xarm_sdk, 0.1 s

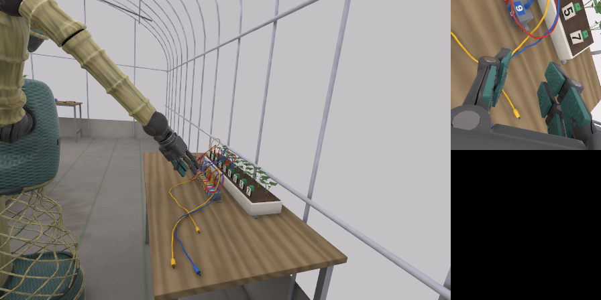R 731 -488 200, 61 15 -77, 63 -68 37, 47. Base. Camera 486 -1358 498, 40 89 -23, 92 -39 10
arm.set_servo_cartesian([731.0, -487.8, 199.7, 154.7, -31.0, 56.6])
arm.set_gripper_position(355)
base.move(0.0, 0.0, 0.0)

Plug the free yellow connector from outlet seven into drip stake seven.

arm.set_servo_cartesian([712.2, -540.0, 192.4, 158.6, -24.6, 58.9])
arm.set_gripper_position(354)
